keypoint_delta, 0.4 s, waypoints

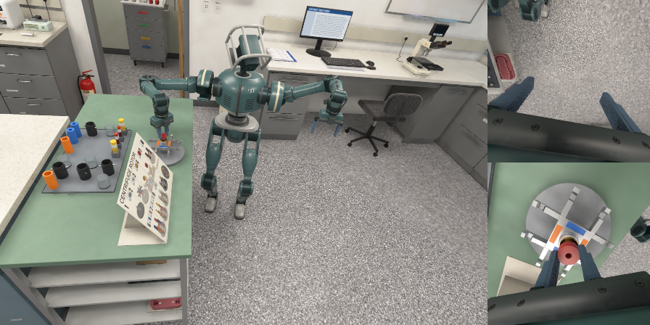R -319 896 1194, 1 100 -1, 68 0 73, 32. L 522 750 1166, 0 100 0, 100 0 -9, 110. Base. Camera 1034, 9 65 75, 99 -13 0

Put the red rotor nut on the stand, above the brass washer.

R498501501491500495509499511 L499500500 B500500500
